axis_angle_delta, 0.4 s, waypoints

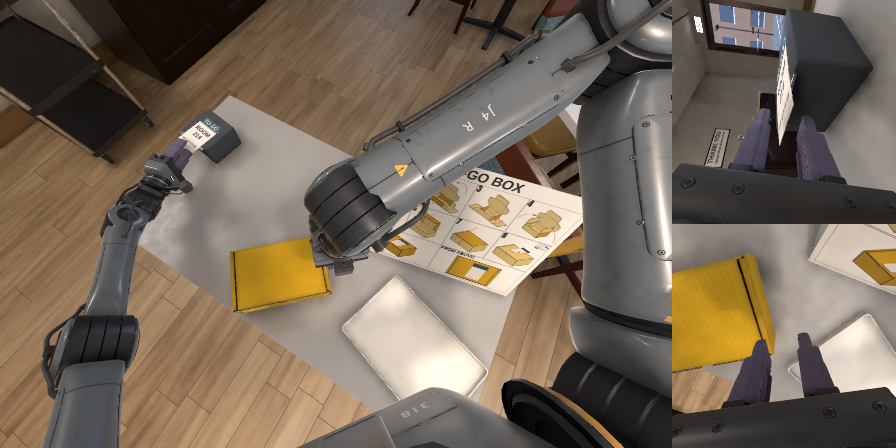R 323 -67 961, 0 0 -100, -18 -98 0, 30. L 812 234 877, 82 -55 -13, -7 12 -99, 30. Base. Head -20 69. Camera 212 -19 1486, 34 -13 -93, -35 -94 0

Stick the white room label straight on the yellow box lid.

right position: 0.1 -0.1 0.0
left position: 0.4 -0.6 0.2; rotation: 0.37 0.16 -0.92 0.3; gripper: 0.1
base: 0.0 0.0 0.0
